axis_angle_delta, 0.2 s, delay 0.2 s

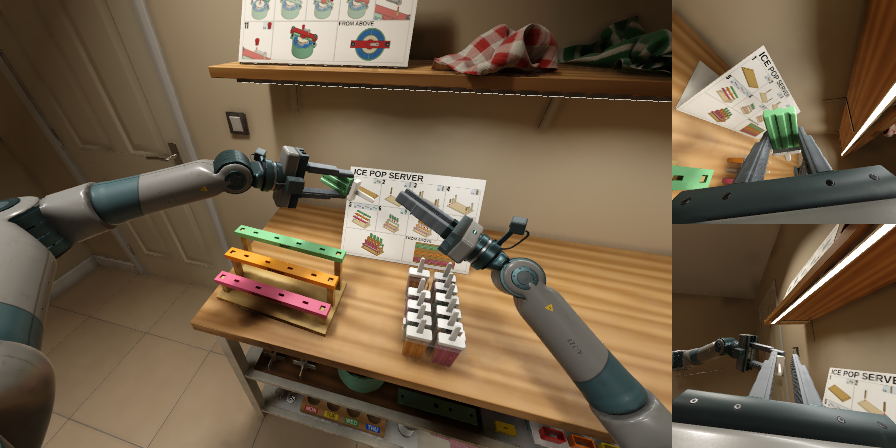R 648 -6 1198, 43 85 30, 90 -36 -26, 26. L 698 144 1183, 58 -75 -31, 17 -27 95, 46. Base. Head 14 37. Camera 140 22 1491, 77 20 -60, 25 -97 0

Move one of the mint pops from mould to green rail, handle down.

right position: 0.0 0.0 0.0; rotation: 0.04 -0.15 0.99 0.2
left position: -0.3 10.8 -3.5; rotation: 0.93 -0.36 0.05 36.2; gripper: 4.2
base: 0.0 0.0 0.0
head: 0.0 0.1
